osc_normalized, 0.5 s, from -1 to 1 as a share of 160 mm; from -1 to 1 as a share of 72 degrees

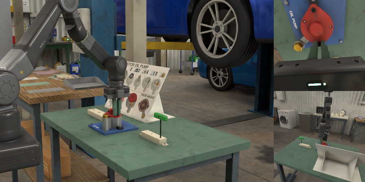R 598 126 885, -1 0 -100, 100 -5 -1, 9. Base. Camera -172 -1338 1298, 51 84 -19, 86 -52 -1

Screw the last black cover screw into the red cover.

[0.003, -0.001, 0.002, -0.003, -0.001, -0.693, 1.00, 0.000, 0.000, 0.000]
